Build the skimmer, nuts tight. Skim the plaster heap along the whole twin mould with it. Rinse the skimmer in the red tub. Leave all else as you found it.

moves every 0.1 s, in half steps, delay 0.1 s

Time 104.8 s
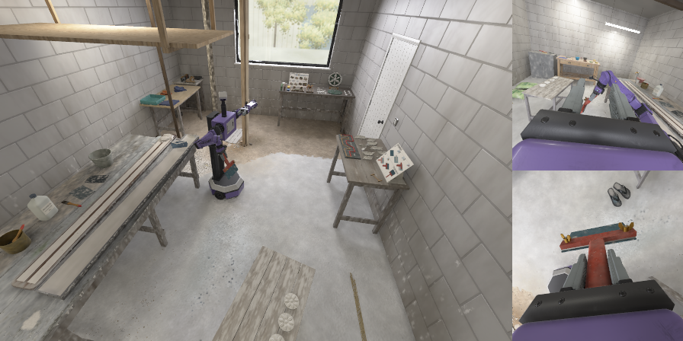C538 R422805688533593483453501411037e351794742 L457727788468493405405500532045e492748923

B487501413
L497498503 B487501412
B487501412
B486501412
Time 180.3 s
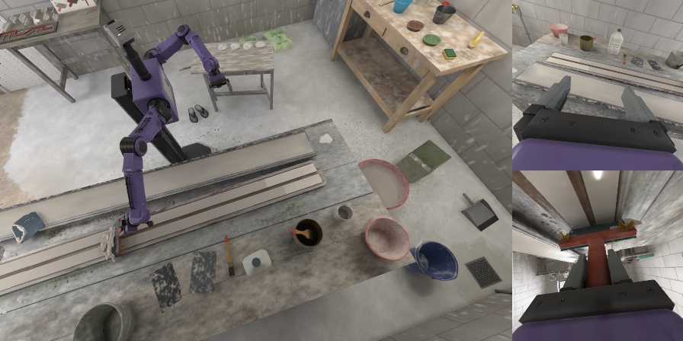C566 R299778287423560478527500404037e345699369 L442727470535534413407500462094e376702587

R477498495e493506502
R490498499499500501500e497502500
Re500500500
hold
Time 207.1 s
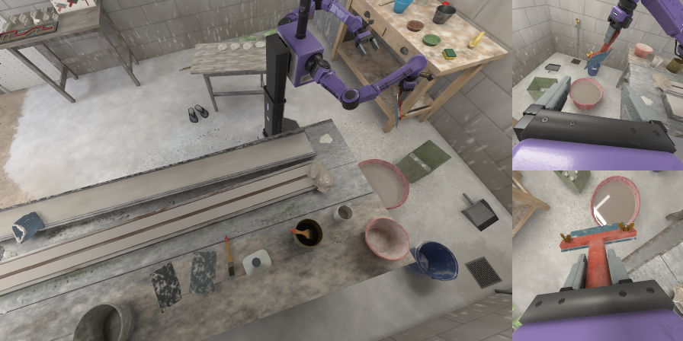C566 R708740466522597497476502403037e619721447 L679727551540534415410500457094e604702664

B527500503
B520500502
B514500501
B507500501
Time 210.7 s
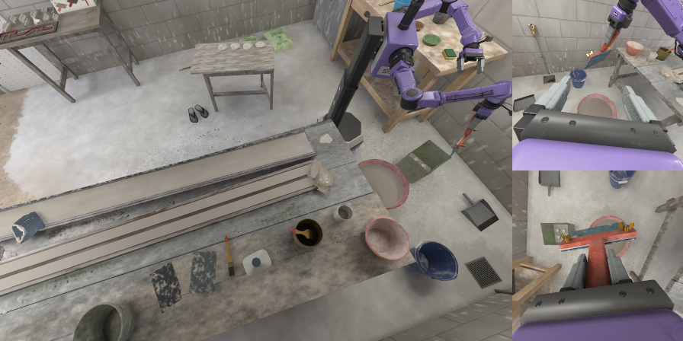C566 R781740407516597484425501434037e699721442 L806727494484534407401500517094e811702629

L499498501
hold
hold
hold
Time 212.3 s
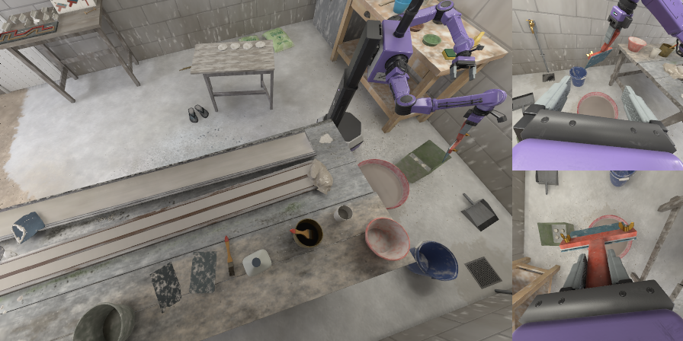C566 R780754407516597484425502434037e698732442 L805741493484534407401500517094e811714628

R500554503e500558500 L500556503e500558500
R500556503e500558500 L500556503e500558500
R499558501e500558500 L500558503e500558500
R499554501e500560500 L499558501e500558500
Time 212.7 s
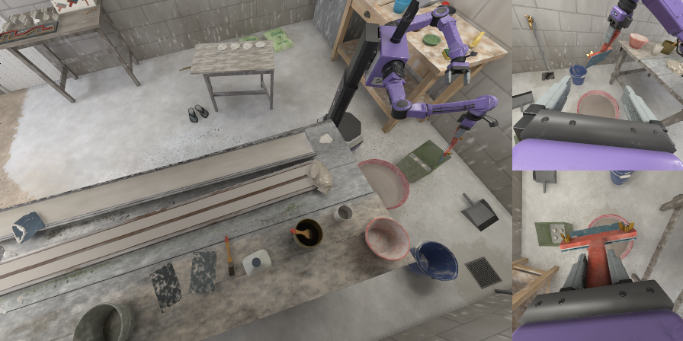C566 R780763408516597484425502434037e698741442 L805751494484534407401500517094e811724628

R499556501e500560500 L499558501e500560500
R499556501e500560500 L499558501e500560500
R501558501e500560500 L499560501e500562500
R500556500e501560499 L499558501e500560500
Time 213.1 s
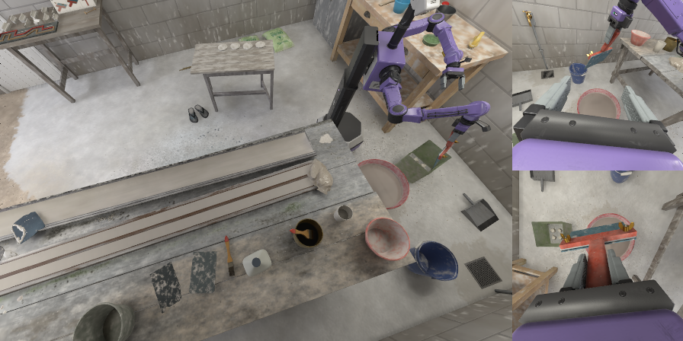C566 R780773408516597484425502434037e698751442 L805760494484534407401500517094e811733629

R500556500e501560499 L500558500e500560500
R499556501e500560500 L500558500e500560500
R499556501e500560500 L500560500e500560500
R500556503e500560500 L500560503e500560500
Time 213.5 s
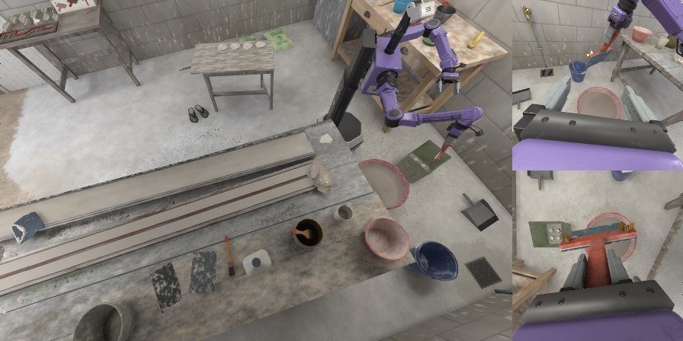C566 R780782407516597484425502434037e698760442 L805769493484534407401500517094e811742628

R500558503e500558500 L500560503e500560500
R500556503e500558500 L500558503e500558500
R499554501e500558500 L499556501e500558500
R500554500e500558500 L499558501e500558500
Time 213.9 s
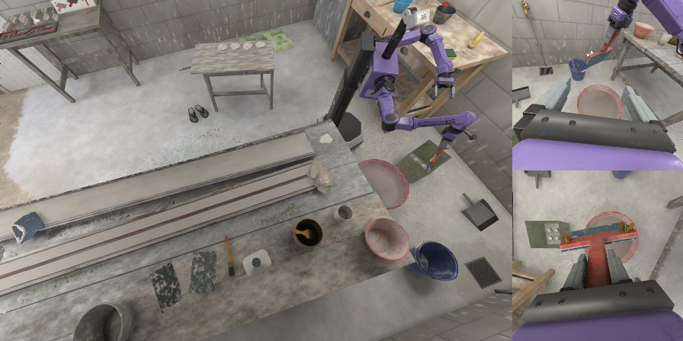C566 R780792408516597484425502434037e698769442 L805779494484534407401500517094e811752629

R500554500e500558500 L499556501e500558500
R500554500e500558500 L500558500e500558500
R499552501e503558500 L500554500e500556500
R499544501e506558500 L500548500e497554500
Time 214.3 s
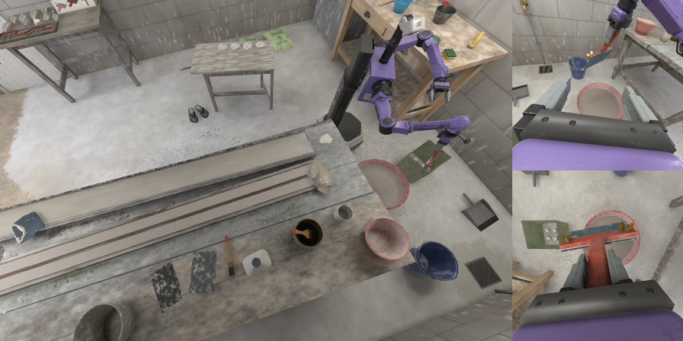C566 R780801407516597484425502434037e698779442 L805788494484534407401500517094e811761629

R499534501e507550498 L499536501e499544501
R500522500e504536499 L500524503
hold
hold
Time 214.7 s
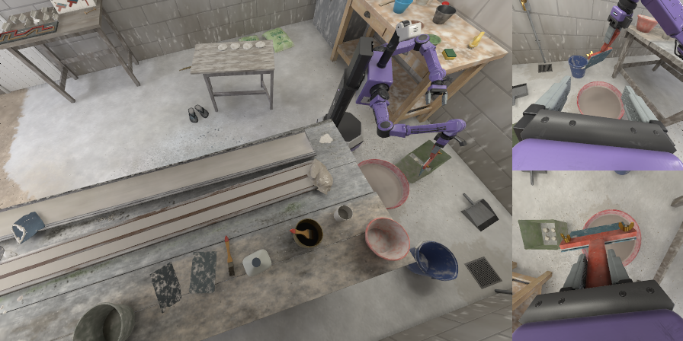C566 R780806407516597484425501434037e699787442 L805794494484534407401500517094e811768628

hold
hold
R494520506497510500500
R487542510496522499500
R480570514496534499500
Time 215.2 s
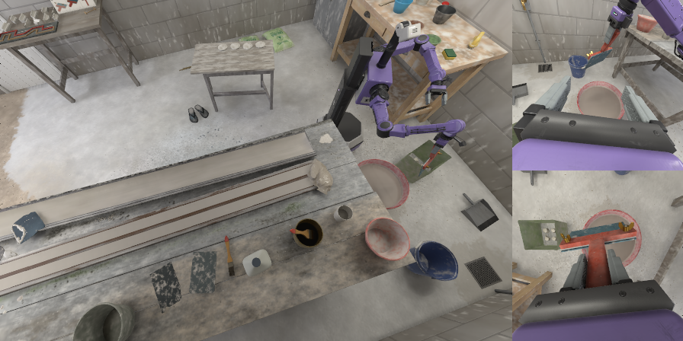C566 R780807407516597484424501435037e699788442 L805794494484534407401500517094e811769629

R475588517494542497500
R471600519494548497500
R469604520493550499500
R469606520494552500500
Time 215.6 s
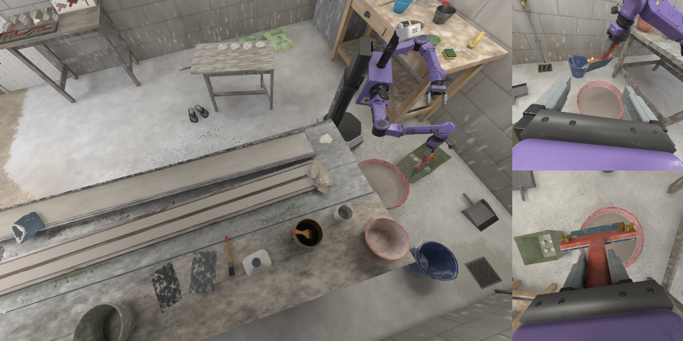C566 R777820409513597477412500452037e691786444 L805794494484534407401500517094e811769629

R469606520494550500500
R469606520493552499500
R468604522493552499500
R468604522493552499500
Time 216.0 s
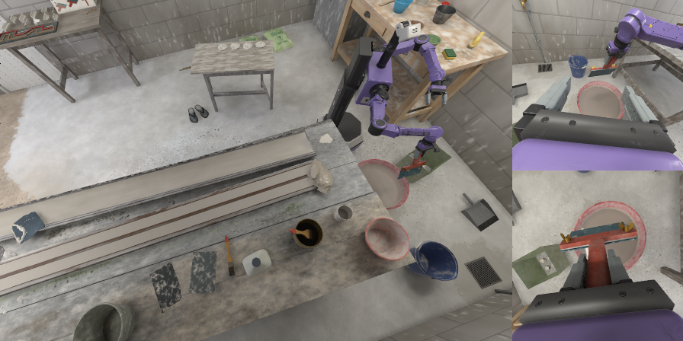C566 R772837412506596471402499478037e687786445 L805794494484534407401500517094e811769629

R469604523493550499500
R471606522493550499500
R472606520493550499500
R473608519493548499500
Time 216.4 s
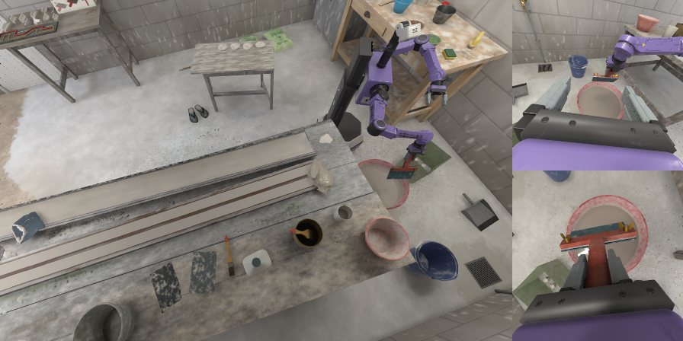C566 R767854415498594467400500506037e687787445 L805794494484534407401500517094e811769629

R476610516493544499500
R482620513496530499500
R485632510
R490642507
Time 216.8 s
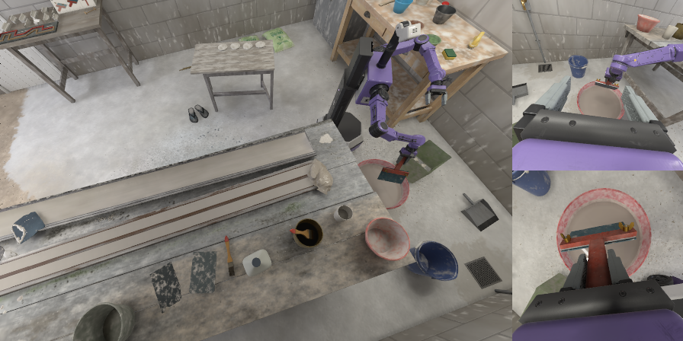C566 R764872418490593465405501530037e691790443 L805794494484534407401500517094e811769629

R496646504
R497648503
R499646501 L500500500
R499644501e569564500
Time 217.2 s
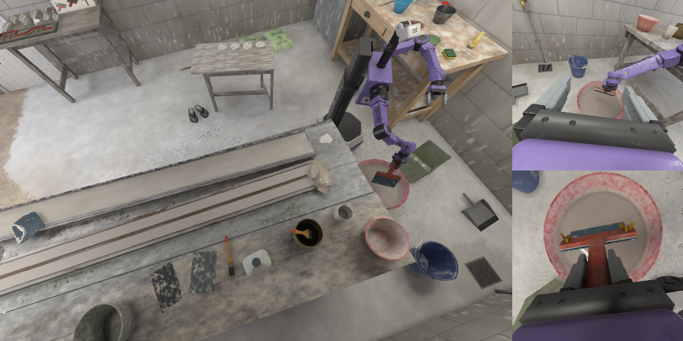C566 R763895418490593466405502532037e700796442 L805794494484534407401500517094e811769629

R499640501
R497630503
R500618503
R500608503
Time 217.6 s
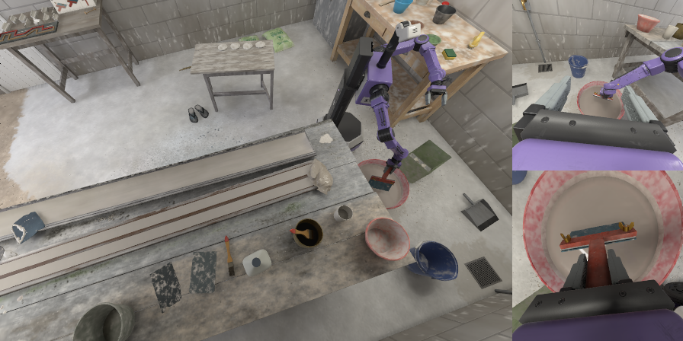C566 R762918418490593466405501532037e711806442 L805794494484534407401500517094e811769629

R504602501
R513598496
R524594493
R541588487
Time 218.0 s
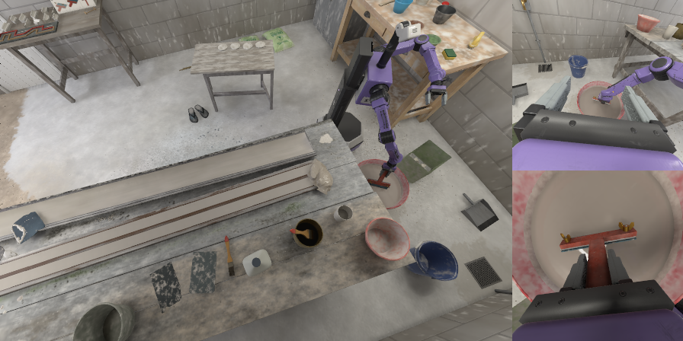C566 R763935418490593466405501532037e719816446 L805794494484534407401500517094e811769629

R549580487
R534564508
R508546532
R468528547
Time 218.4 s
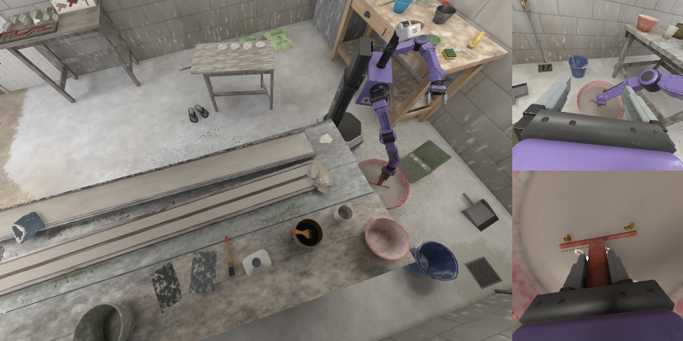C566 R769949417489593466405501532038e730829454 L805794494484534407401500517094e811769629

R437514545
R414506523
R414500497
R447498465
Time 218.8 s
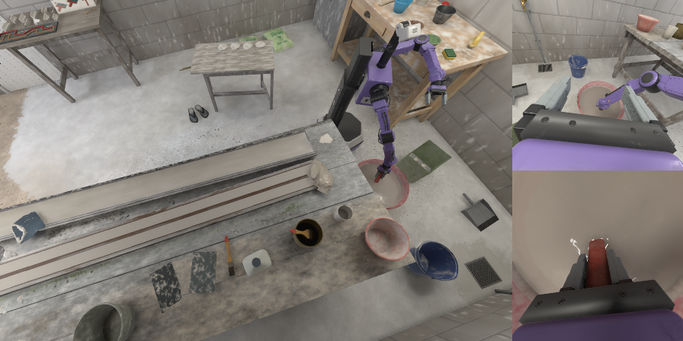C566 R762953423490593465405502532038e727829453 L805794494484534407401500517094e811769629

R491498444
R539498440
R571498452
R587498482
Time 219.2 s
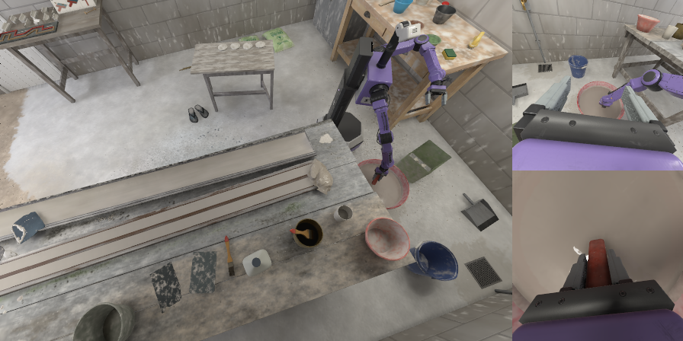C566 R757953417489593466405501532038e725829452 L805794494484534407401500517094e811769629

R584496511
R545498543e517506511
R498498559e484488488
R450500557e456476471
